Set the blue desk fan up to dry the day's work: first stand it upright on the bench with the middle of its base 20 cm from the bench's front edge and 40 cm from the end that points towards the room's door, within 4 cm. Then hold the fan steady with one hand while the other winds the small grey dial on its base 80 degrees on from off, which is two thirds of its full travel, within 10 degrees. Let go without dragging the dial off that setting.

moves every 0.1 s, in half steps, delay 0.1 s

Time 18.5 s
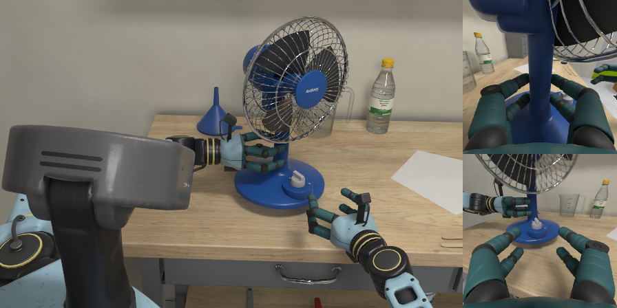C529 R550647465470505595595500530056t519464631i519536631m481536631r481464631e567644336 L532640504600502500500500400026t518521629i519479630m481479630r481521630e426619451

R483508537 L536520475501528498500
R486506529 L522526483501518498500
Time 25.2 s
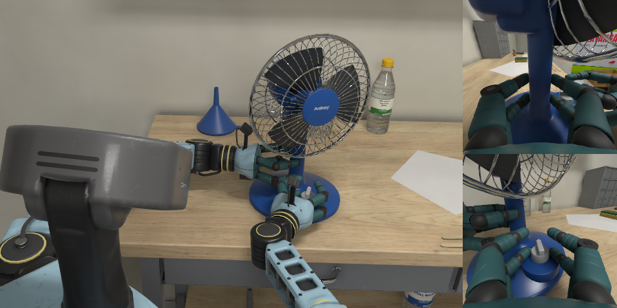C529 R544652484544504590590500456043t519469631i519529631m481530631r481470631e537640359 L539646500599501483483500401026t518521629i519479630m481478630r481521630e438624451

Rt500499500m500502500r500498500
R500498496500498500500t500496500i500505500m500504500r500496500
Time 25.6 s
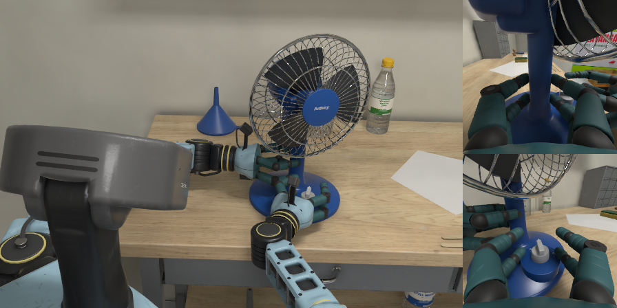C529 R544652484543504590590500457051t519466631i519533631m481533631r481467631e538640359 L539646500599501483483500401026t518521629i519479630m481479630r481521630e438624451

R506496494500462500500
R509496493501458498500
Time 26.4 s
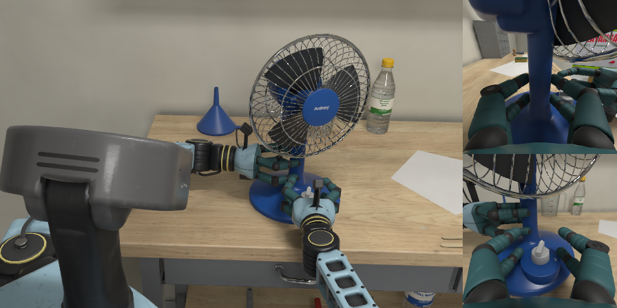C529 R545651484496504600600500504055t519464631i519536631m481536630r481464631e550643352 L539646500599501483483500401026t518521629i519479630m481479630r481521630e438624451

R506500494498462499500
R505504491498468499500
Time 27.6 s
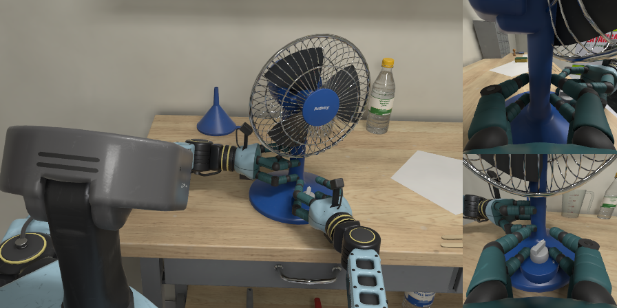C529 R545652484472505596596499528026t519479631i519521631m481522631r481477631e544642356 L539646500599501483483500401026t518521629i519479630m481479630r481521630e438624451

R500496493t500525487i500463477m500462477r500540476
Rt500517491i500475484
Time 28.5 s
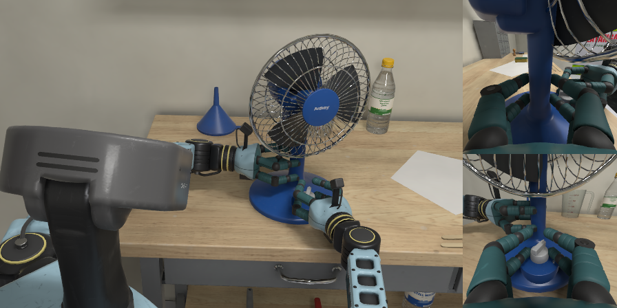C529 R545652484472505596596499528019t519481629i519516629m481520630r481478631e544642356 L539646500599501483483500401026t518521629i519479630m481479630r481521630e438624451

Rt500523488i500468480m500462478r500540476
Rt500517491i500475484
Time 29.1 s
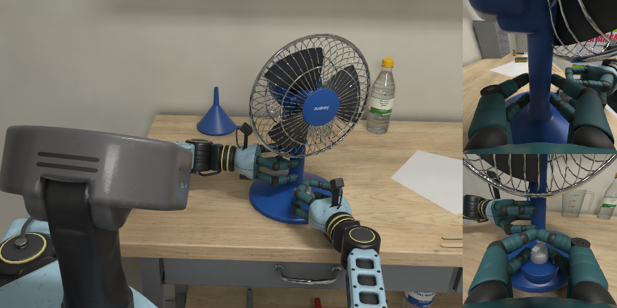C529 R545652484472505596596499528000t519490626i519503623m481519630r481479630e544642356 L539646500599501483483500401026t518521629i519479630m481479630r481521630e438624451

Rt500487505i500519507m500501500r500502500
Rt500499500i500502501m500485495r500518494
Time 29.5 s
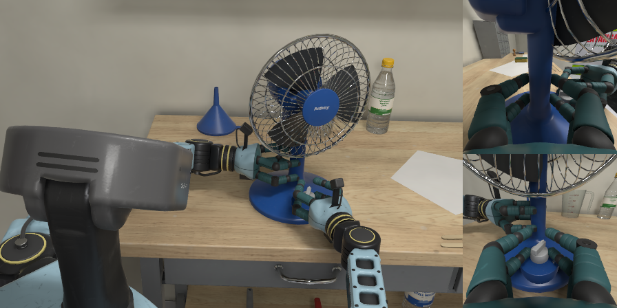C529 R545652484472505596596499528005t519487627i519509625m481519630r481479631e544642356 L539646500599501483483500401026t518521629i519479630m481478630r481521630e438624451

Rt500516492i500477485m500463478
Rt500508496i500488493m500466481r500537479
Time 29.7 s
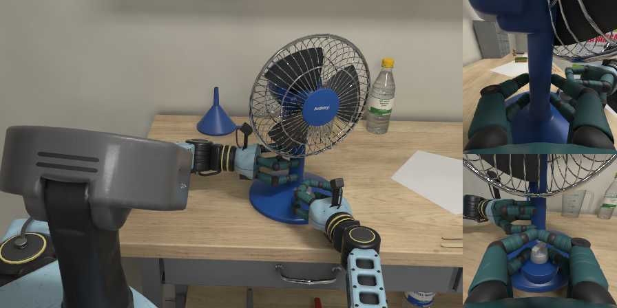C529 R545652484472505596596499528000t519491626i519503623m481519630r481479631e544642356 L539646500599501483483500401026t518521629i519479630m481478630r481521630e438624451

Rt500502500i500497499m500474488r500529487
Rt500496502i500505503m500483493r500520492
Rt500490504i500513506m500493498r500510497
Rt500486505i500519507m500501500r500502499
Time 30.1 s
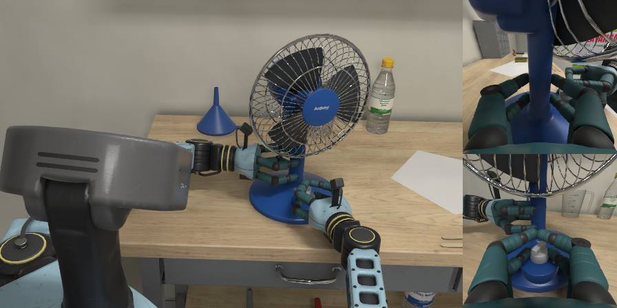C529 R545652484472505596596499528003t519487627i519507625m481519630r481479631e544642356 L539646500599501483483500401026t518521629i519479630m481478630r481521630e438624451

Rt500499501i500502501m500485495r500518494
Rt500515493i500480489m500470485r500533484
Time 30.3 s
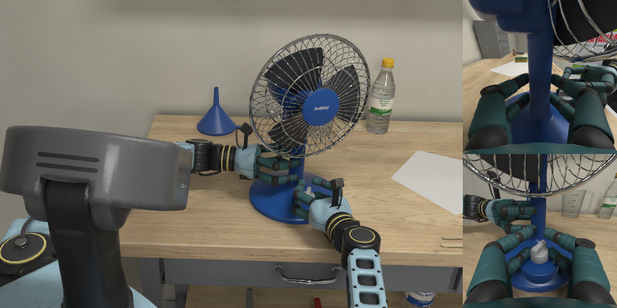C529 R545652484472505596596499528019t519481630i519516628m481520630r481478631e544642356 L539646500599501483483500401026t518521629i519479630m481478630r481521630e438624451

Rt500524488i500469480m500462478r500540476
Rt500517491i500476485
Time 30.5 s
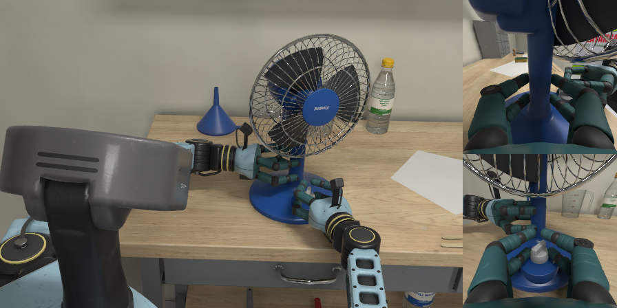C529 R545652484472505596596499528000t519492625i519502622m481519630r481479631e544642356 L539646500599501483483500401026t518521629i519479630m481478630r481521630e438624451

Rt500508496i500488493m500466481r500536480
Rt500502500i500497499m500474488r500529487
Rt500496502i500505502m500483493r500520492 Lt500476489i501538477m501538478r501462479
Rt500490504i500514506m500493498r500510497
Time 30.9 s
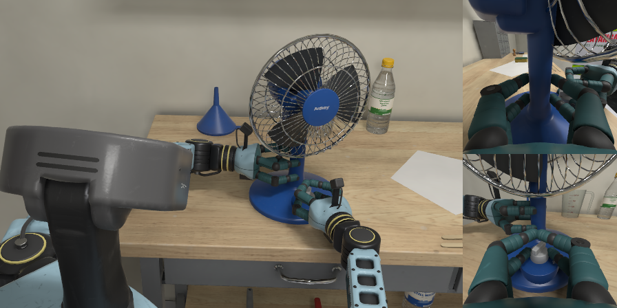C529 R545652484472505596596499528000t519489627i519505624m481519630r481479631e544642356 L539646500599501483483500401026t518521629i519479630m481478630r481521630e438624451

Rt500486504i500519507m500501500r500502499
Rt500499500i500502501m500486495r500517494
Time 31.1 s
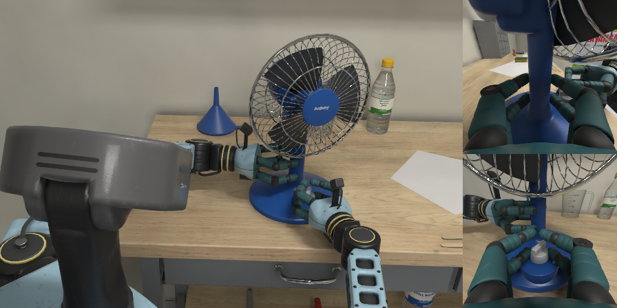C529 R545652484472505596596499528019t519480629i519516628m481520630r481478631e544642356 L539646500599501483483500401026t518521629i519479630m481478630r481521630e438624451

Rt500515493i500480489m500470485r500532484
Rt500523488i500468480m500462477r500540476
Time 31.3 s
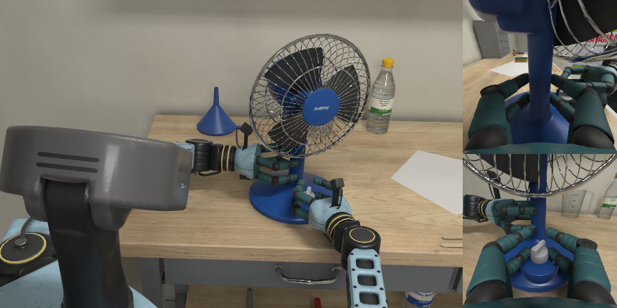C529 R545652484472505596596499528000t519491625i519504623m481519630r481479630e544642356 L539646500599501483483500401026t518521629i519479630m481478630r481521630e438624451

Rt500516492i500476485m500463478
Rt500508496i500488493m500466481r500536480
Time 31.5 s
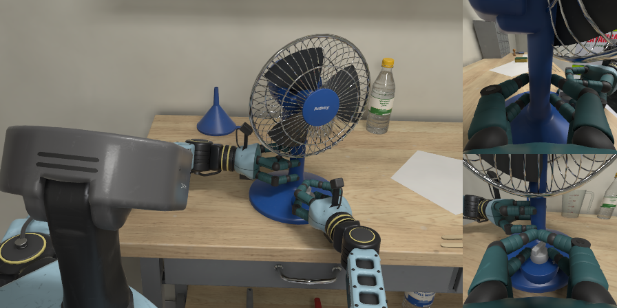C529 R545652484472505596596499528000t519491625i519502623m481519630r481479630e544642356 L539646500599501483483500401026t518521629i519479630m481478630r481521630e438624451

Rt500502500i500497499m500474488r500529487
Rt500496502i500505502m500483493r500520492
Rt500490504i500513505m500493498r500510497
Rt500486505i500519507m500501500r500502500
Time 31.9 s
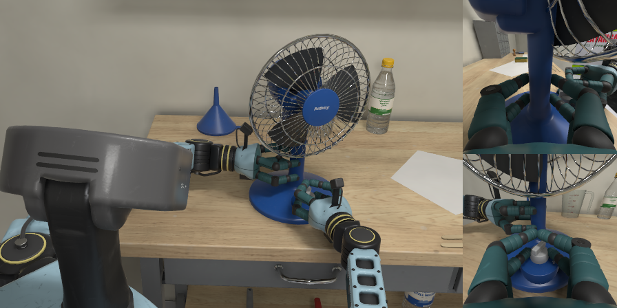C529 R545652484472505596596499528003t519487627i519507624m481519630r481479630e544642356 L539646500599501483483500401026t518521629i519479630m481478630r481521630e438624451

R500496493500502500500t500499501i500502501m500485495r500518494
R500496493500512500500t500515493i500480489m500469485r500533484
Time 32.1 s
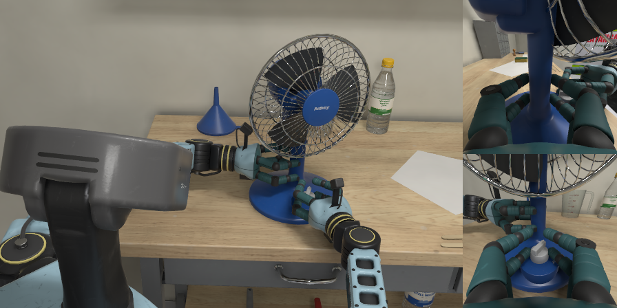C529 R545652484472505596596500528014t519483629i519513627m481519630r481479631e544642356 L539646500599501483483500401026t518521629i519479630m481478630r481521630e438624451

R497496494500526500500t500524488i500469481m500462478r500540476
R494494494502536501500t500517491i500477485
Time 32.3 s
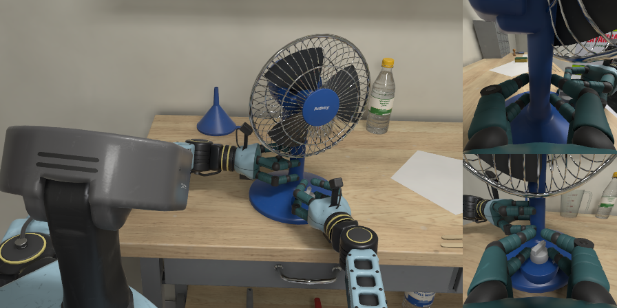C529 R545652484478505597598500522000t519492625i519502622m481518630r481479631e546644354 L539646500599501483483500401026t518521629i519479630m481478630r481521630e438624451

R491494492502542501500t500508496i500488493m500467481r500537479
R490494494502544501500t500502499i500497498m500475487r500529486e521442503
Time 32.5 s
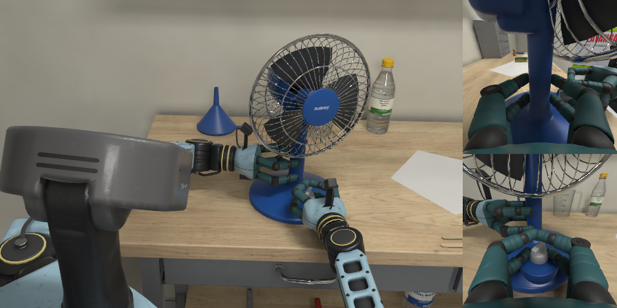C529 R545652484491505599600500510000t519492625i519502622m481518630r481479630e550643352 L539646500599501483483500401026t518521629i519479630m481478630r481521630e438624451

R491496492503544499500t500496502i500505503m500483493r500520492e502440517
R492496493500544500500t500490504i500514506m500493498r500510497e479462525
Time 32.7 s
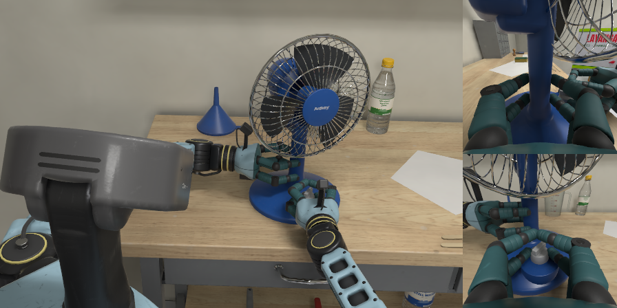C529 R545652484504504600600500496000t519490626i519503623m481520630r481480630e551637353 L539646500599501483483500401026t518521629i519479630m481479630r481521630e438624451

R494496494500546500500t500486505i500520508m500499500r500502500e461488526
R493496496500546500500t500499500i500502501m500484494r500517494e446516524
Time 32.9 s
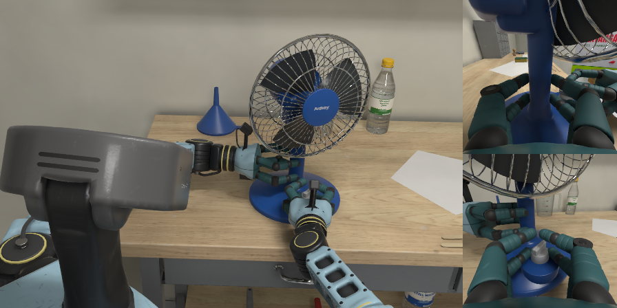C529 R545652484517504598598500483015t519482629i519513627m481521630r481479631e549635355 L539646500599501483483500401026t518521629i519479630m481478630r481521630e438624451

R493496496500544500500t500515493i500480489m500469485r500532484e436526525
R493496496500538500500t500523488i500468480m500462477r500540476e435524524
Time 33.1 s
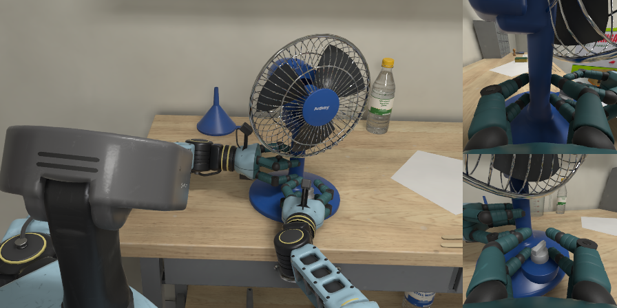C529 R544652484533504594594500467000t519491625i519504623m481519630r481480630e545637357 L539646500599501483483500401026t518521629i519479630m481478630r481521630e438624451

R496498495500532500500t500516491i500476484e437518521
R497498494500520500500t500508497i500488493m500466481r500536480
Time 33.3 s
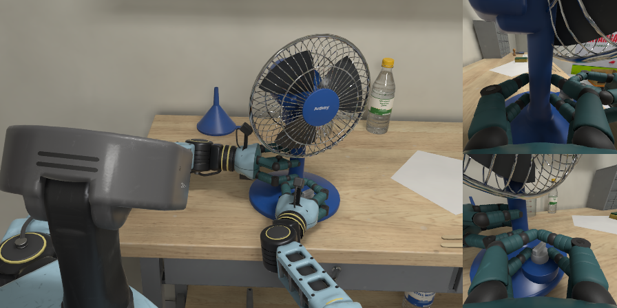C529 R544652484540503592592500460000t519492624i519502622m481519630r481480630e540639359 L539646500599501483483500401026t518521629i519479630m481478630r481521630e438624451

Rt500502500i500497499m500474488r500528487
Rt500496502i500505503m500482493r500519492
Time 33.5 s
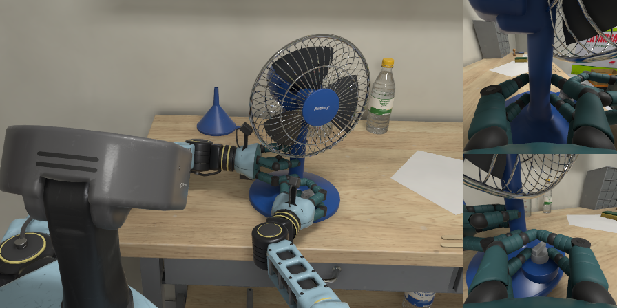C529 R544652484544503590590500456000t519491626i519503623m481519630r481480630e537639360 L539646500599501483483500401026t518521629i519479630m481478630r481521630e438624451

Rt500490504i500513506m500492498r500510497
Rt500486505i500519507m500500499r500502500
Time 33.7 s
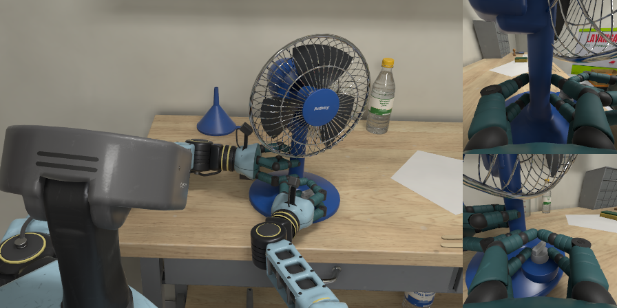C529 R544652484544503590590500456008t519485628i519510626m481520630r481479631e537640360 L539646500599501483483500401026t518521629i519479630m481478630r481521630e438624451

Rt500499501i500502501m500485495r500517494
Rt500515493i500481489m500470485r500532484
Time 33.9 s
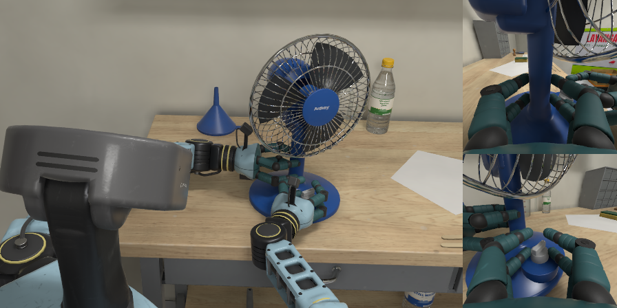C529 R544652484544503590590500456019t519481630i519516628m481520630r481478631e537640360 L539646500599501483483500401026t518521629i519479630m481478630r481521630e438624451

Rt500523488i500469480m500462477r500540476
Rt500516491i500476485
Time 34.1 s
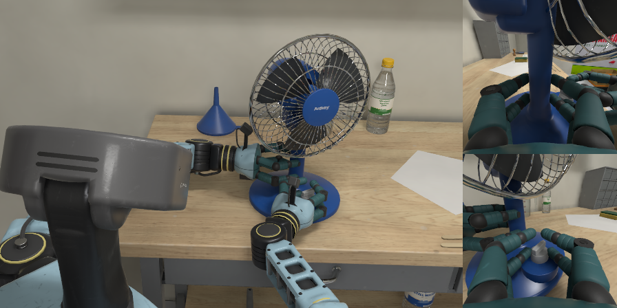C529 R544652484544503590590500456000t519492625i519502622m481519630r481479631e537640360 L539646500599501483483500401026t518521629i519479630m481478630r481521630e438624451

Rt500507496i500489493m500467481r500536480
Rt500503499i500494497m500472485r500531484
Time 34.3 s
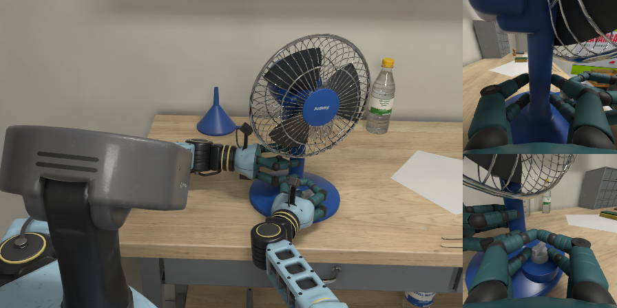C529 R544652484544503590590500456000t519492625i519502622m481519630r481479631e537640360 L539646500599501483483500401026t518521629i519479630m481478630r481521630e438624451

Rt500491503i500509504m500488495r500515494
Rt500478506i500527508m500506500r500496499
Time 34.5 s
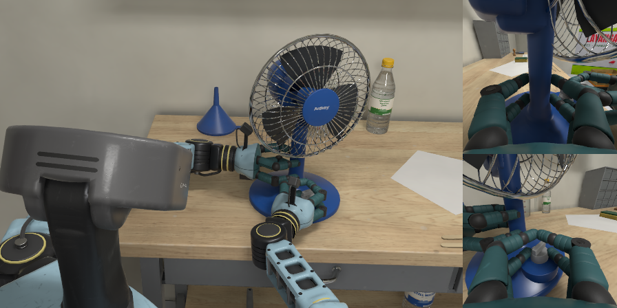C529 R544652484544503590590500456000t519490626i519503623m481519630r481479631e537640360 L539646500599501483483500401026t518521629i519479630m481478630r481521630e438624451

Rt500476505i500531508m500512501r500490500
Rt500484503i500523505m500513501r500489500
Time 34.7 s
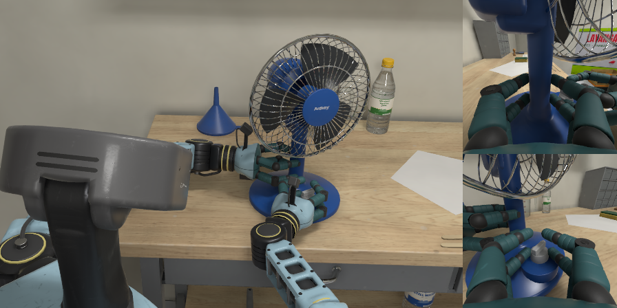C529 R544652484544504590590500456040t519470631i519526630m481526630r481474630e537640360 L539646500599501483483500401026t518521629i519479630m481478630r481521630e438624451

Rm500509501
Ri500504501m500504501r500497501
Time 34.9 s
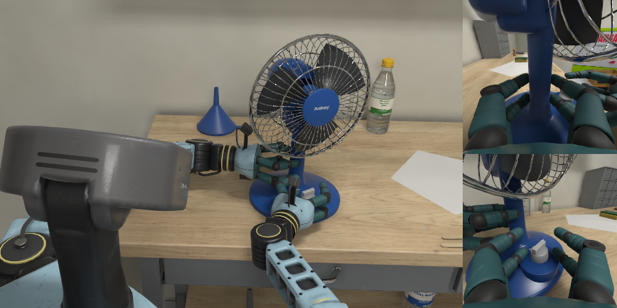C529 R544652484544504590590500456048t519467631i519532631m481531631r481469631e537640359 L539646500599501483483500401026t518521629i519479630m481478630r481521630e438624451

Rt500501500i500501500
Rt500501500m500499500
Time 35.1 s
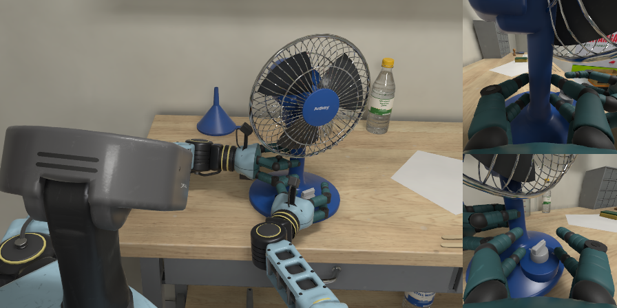C529 R544652484544504590590500456049t519467631i519533631m481532631r481468631e537640359 L539646500599501483483500401026t518521629i519479630m481478630r481521630e438624451

Ri500499500m500499500
R500496496500502500500
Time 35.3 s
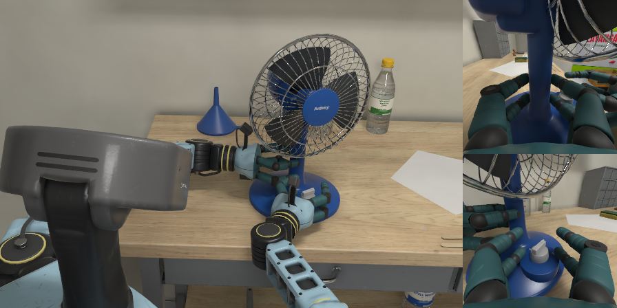C529 R544652484544504590590500456048t519468631i519532631m481531631r481469631e537640359 L539646500599501483483500401026t518521629i519479630m481478630r481521630e438624451

hold
Rt500501500i500499500
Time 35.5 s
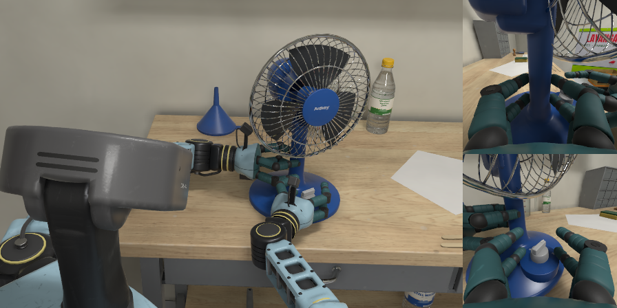C529 R544652484544504589590500455048t519468631i519532631m481531631r481469631e537640360 L539646500599501483483500401026t518521629i519479630m481478630r481521630e438624451

R499498495500500500500
hold
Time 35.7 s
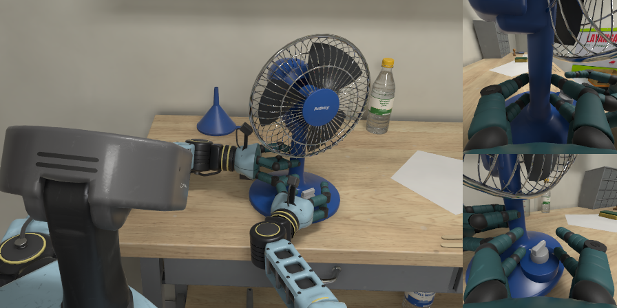C529 R544652484544504589590500456047t519468631i519532631m481531631r481469631e537639360 L539646500599501483483500401026t518521629i519479630m481478630r481521630e438624451

hold
R500498496
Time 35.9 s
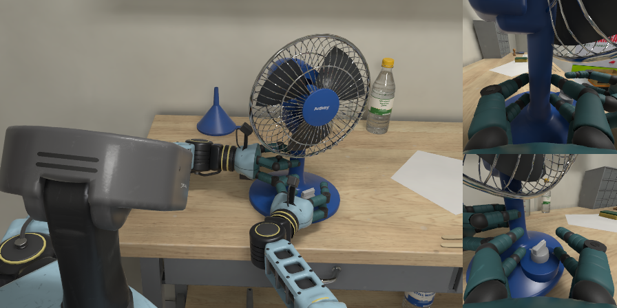C529 R544652484544504590590500456047t519469631i519532631m481531631r481469631e537640360 L539646500599501483483500401026t518521629i519479630m481478630r481521630e438624451

hold
hold
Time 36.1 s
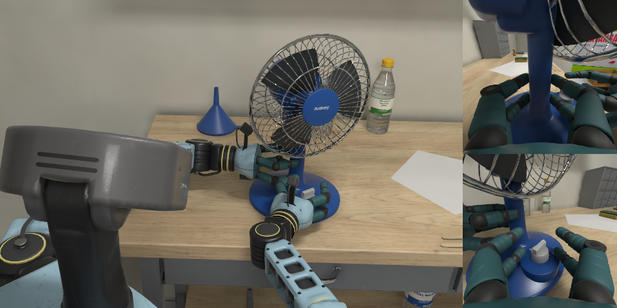C529 R544652484544504590590500456047t519469631i519532631m481531631r481469631e537640360 L539646500599501483483500401026t518521629i519479630m481478630r481521630e438624451

hold
hold
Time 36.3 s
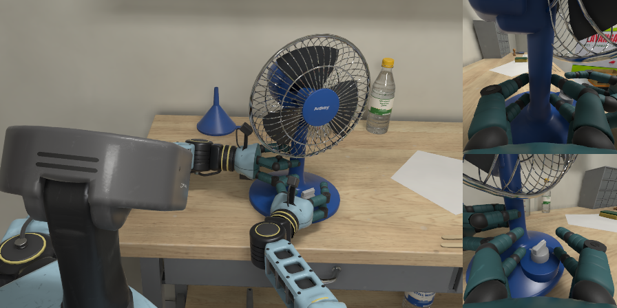C529 R544652484544504590590500456047t519469631i519532631m481531631r481469631e537640360 L539646500599501483483500401026t518521629i519479630m481478630r481521630e438624451

hold
hold
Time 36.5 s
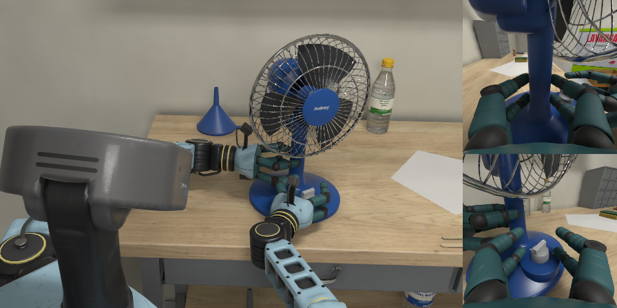C529 R544652484544504590590500456047t519469631i519532631m481531631r481469631e537640360 L539646500599501483483500401026t518521629i519479630m481478630r481521630e438624451

hold
hold
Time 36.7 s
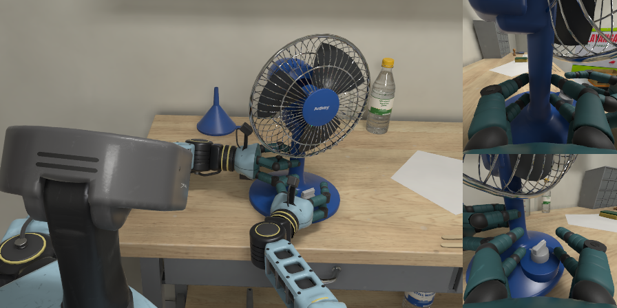C529 R544652484544504590590500456047t519469631i519532631m481531631r481469631e537640360 L539646500599501483483500401026t518521629i519479630m481478630r481521630e438624451

hold
hold
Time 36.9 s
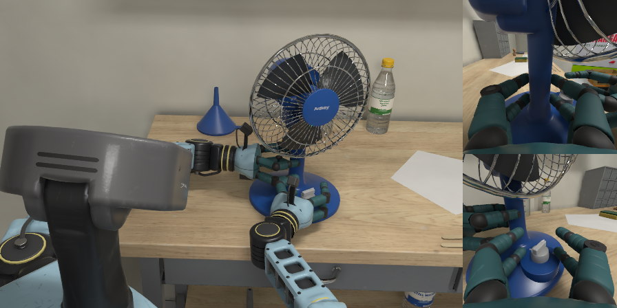C529 R544652484544504590590500456047t519469631i519532631m481531631r481469631e537640360 L539646500599501483483500401026t518521629i519479630m481478630r481521630e438624451

hold
L499492495
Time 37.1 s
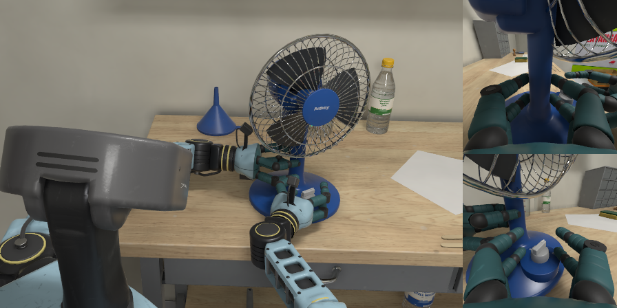C529 R544652484544504590590500456047t519469631i519532631m481531631r481469631e537640360 L539646500599501483483500401026t518521629i519479630m481478630r481521630e438624451

hold
hold
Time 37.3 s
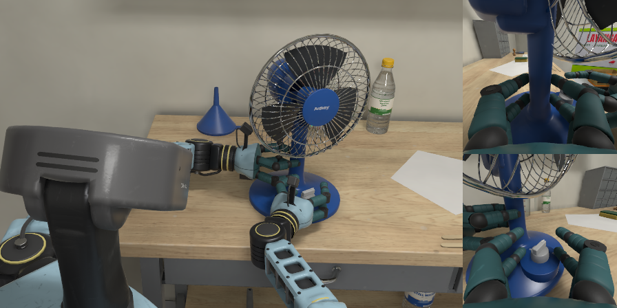C529 R544652484544504590590500456047t519469631i519532631m481531631r481469631e537640360 L539646500599502483483500401026t518521629i519479630m481479630r481521630e438623451

hold
hold
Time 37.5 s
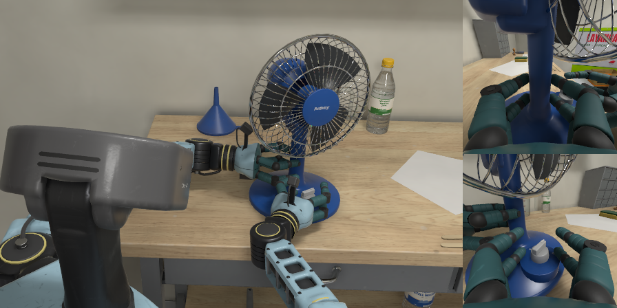C529 R544652484544504589590500456047t519469631i519532631m481531631r481469631e537640360 L539646500599502483483500401026t518521629i519479630m481479630r481521630e438623451

L499490495
hold
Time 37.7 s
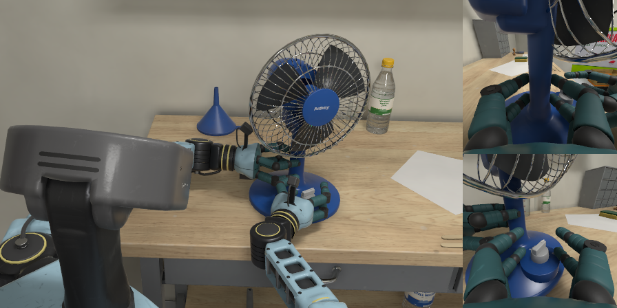C529 R544652484544504589590500456047t519469631i519532631m481531631r481469631e537640360 L539646500599502483483500401026t518521629i519479630m481479630r481521630e438623451

hold
hold
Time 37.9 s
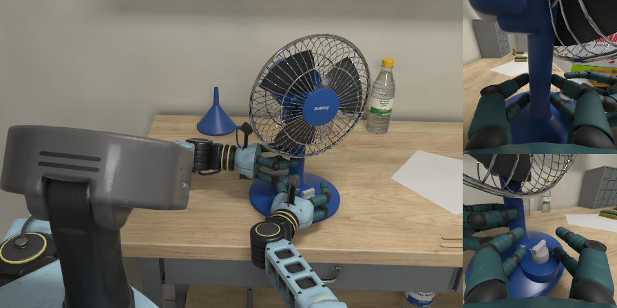C529 R544652484544504590590500456047t519469631i519532631m481531631r481469631e537640360 L539646500599502483483500401026t518521629i519479630m481479630r481521630e438623451

hold
hold
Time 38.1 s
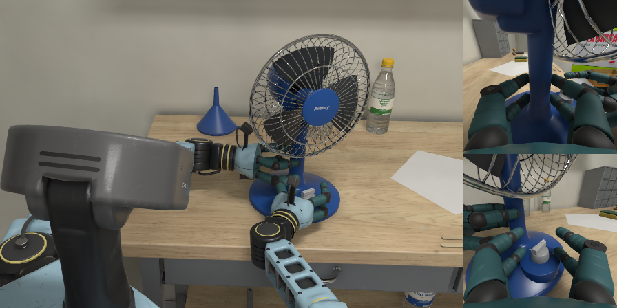C529 R544652484544504590590500456047t519469631i519532631m481531631r481469631e537640360 L539646500599502483483500401026t518521629i519479630m481479630r481521630e438623451

hold
hold
